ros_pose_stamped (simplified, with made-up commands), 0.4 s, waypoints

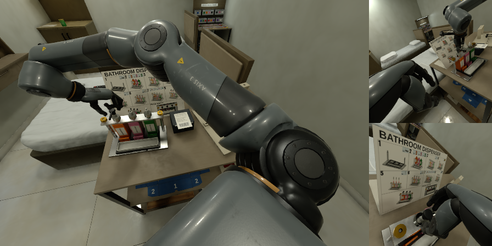R 625 -43 208, 5 -4 -100, 13 -99 4, 40, tips 17 19 123, 26 76 125, 6 75 124, -13 40 65. L 617 356 304, -16 -30 -94, -68 72 -12, 12, tips 17 -26 124, 25 -67 125, 6 -44 75, -13 -40 66. Base. Head -38 48. Camera 112 -48 566, 53 -41 -74, -62 -79 0
right_pose: {position: {x: 0.6248, y: -0.0427, z: 0.2082}, orientation: {x: 0.997, y: 0.066, z: 0.024, w: 0.020}}
right_gripper: {position: 0.0397}
right_thumb: {thumb_x: 0.0165, thumb_y: 0.0189, thumb_z: 0.1232}
right_index: {index_x: 0.0261, index_y: 0.0757, index_z: 0.1250}
right_middle: {middle_x: 0.0056, middle_y: 0.0746, middle_z: 0.1244}
right_ring: {ring_x: -0.0132, ring_y: 0.0404, ring_z: 0.0645}
left_pose: {position: {x: 0.6168, y: 0.3557, z: 0.3041}, orientation: {x: 0.355, y: -0.919, z: 0.114, w: 0.132}}
left_gripper: {position: 0.0123}
left_thumb: {thumb_x: 0.0166, thumb_y: -0.0264, thumb_z: 0.1236}
left_index: {index_x: 0.0253, index_y: -0.0665, index_z: 0.1252}
left_middle: {middle_x: 0.0056, middle_y: -0.0439, middle_z: 0.0747}
left_ring: {ring_x: -0.0131, ring_y: -0.0400, ring_z: 0.0663}
base: {forward: 0.0000, left: 0.0000, turn_left: 0.000}
head: {pan: -0.662, tilt: 0.837}

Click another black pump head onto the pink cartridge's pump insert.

right_pose: {position: {x: 0.6246, y: -0.0437, z: 0.2108}, orientation: {x: 0.997, y: 0.066, z: 0.023, w: 0.020}}
right_gripper: {position: 0.0399}
right_thumb: {thumb_x: 0.0166, thumb_y: 0.0188, thumb_z: 0.1233}
right_index: {index_x: 0.0265, index_y: 0.0763, index_z: 0.1249}
right_middle: {middle_x: 0.0056, middle_y: 0.0748, middle_z: 0.1244}
right_ring: {ring_x: -0.0132, ring_y: 0.0406, ring_z: 0.0660}
left_pose: {position: {x: 0.6169, y: 0.3557, z: 0.3040}, orientation: {x: 0.355, y: -0.919, z: 0.114, w: 0.132}}
left_thumb: {thumb_x: 0.0174, thumb_y: -0.0263, thumb_z: 0.1236}
left_index: {index_x: 0.0256, index_y: -0.0657, index_z: 0.1252}
left_middle: {middle_x: 0.0056, middle_y: -0.0434, middle_z: 0.0749}
left_ring: {ring_x: -0.0132, ring_y: -0.0400, ring_z: 0.0661}
